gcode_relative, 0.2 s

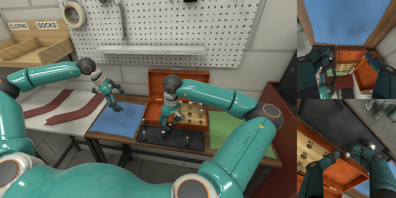R 464 -159 63, 9 1 -100, -65 76 -5, 30, tips 0 -24 145, 12 23 147, -12 23 147. L 531 92 133, 18 -42 -89, 98 8 16, 90, tips 0 54 146, 12 -53 147, -12 -53 147. Base. Camera -34 -179 596, 77 18 -61, 17 -98 -7

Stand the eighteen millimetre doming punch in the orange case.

T1 G91 G1 X0.1 Y0.1 Z-1.8 A0.0 B0.0 C0.0 S30.4
T2 G91 G1 X0.0 Y0.0 Z0.0 A0.0 B0.0 C0.0 S89.9
